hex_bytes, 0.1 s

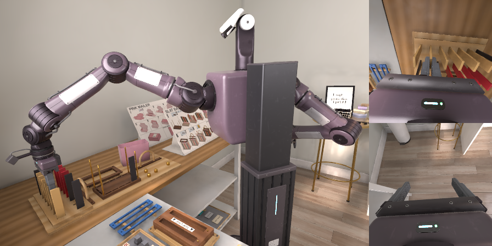R 608 547 1293, 40 73 55, 81 0 -59, 110. L -505 411 691, 0 100 0, -72 0 69, 5. Base. Camera 542, -2 27 96, 100 6 0

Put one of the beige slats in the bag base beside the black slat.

8008008008008008000008018047D8800800800FFF800800800
